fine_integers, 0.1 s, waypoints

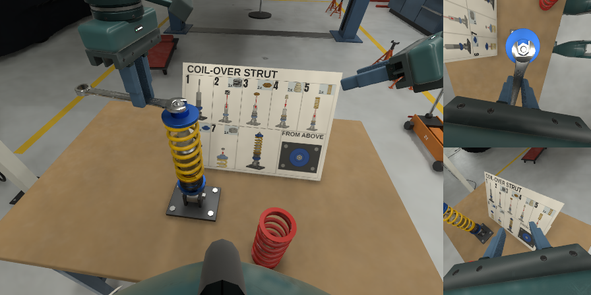R 480 -247 331, 60 49 -63, 64 -77 0, 50. L 435 136 321, -1 1 -100, -96 27 1, 18. Base. Head 0 45. Camera 111 1 520, 71 0 -71, 0 -100 0
48000,-24692,33115,-24487,-8868,-11608,5003,43543,13623,32123,18925,-25060,-131,1835,0,0,0,19,7850

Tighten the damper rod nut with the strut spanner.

48003,-24751,33079,-24440,-8797,-11626,5003,44239,13276,32223,17243,-26222,-77,0,2,-5,-1,117,7863
